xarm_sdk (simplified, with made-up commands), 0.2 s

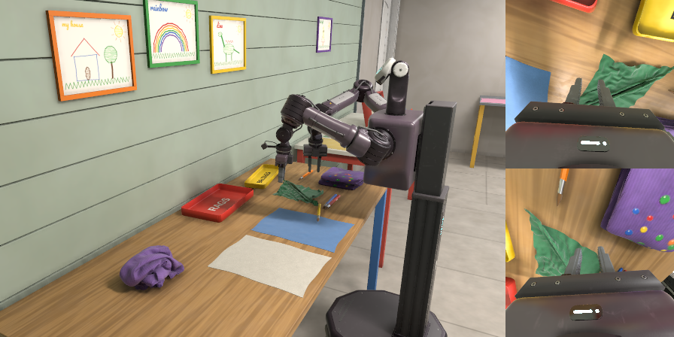R 434 -136 873, 1 -1 -100, -88 -47 0, 30. L 504 76 878, 5 1 -100, 27 -96 1, 30. Base. Camera -280 1641 1486, 49 -82 -31, -86 -51 0
right.set_servo_cartesian([434.2, -136.1, 873.3, -179.8, -0.6, -61.6])
right.set_gripper_position(233)
left.set_servo_cartesian([503.6, 75.9, 877.6, 179.7, -2.7, 15.9])
left.set_gripper_position(230)
base.move(0.0, 0.0, 0.0)

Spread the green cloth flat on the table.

right.set_servo_cartesian([402.8, -134.7, 877.0, -180.3, -0.3, -67.6])
left.set_servo_cartesian([534.5, 71.0, 880.6, 179.8, -0.9, 18.6])
